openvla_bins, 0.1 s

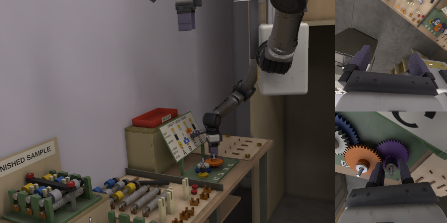R 239 211 2004, 7 97 24, -9 -23 97, 37. L 61 -266 1196, 7 97 24, 17 -24 95, 94. Base. Camera 756, -7 -97 -23

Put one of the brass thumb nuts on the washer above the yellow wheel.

132 122 128 128 128 128 102 128 128 128 128 128 128 255 128 128 128
